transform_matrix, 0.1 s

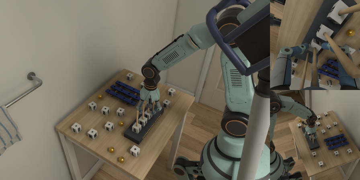R 343 -7 78, 0 1 -100, 99 -12 0, 40, tips 0 -27 146, 26 15 146, -25 14 147. Base. Camera 101 727 880, 30 -69 -66, -91 -42 3
matrix: 0.125 0.992 -0.004 0.343 0.992 -0.125 0.006 -0.007 0.005 -0.005 -1.000 0.078; gripper: 0.040; thumb: 0.000 -0.027 0.146; index: 0.026 0.015 0.146; middle: -0.025 0.014 0.147
base: 0.000 0.000 0.000

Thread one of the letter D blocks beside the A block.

matrix: 0.125 0.992 -0.004 0.343 0.992 -0.125 0.006 -0.007 0.005 -0.004 -1.000 0.082; gripper: 0.041; thumb: 0.000 -0.028 0.146; index: 0.025 0.014 0.146
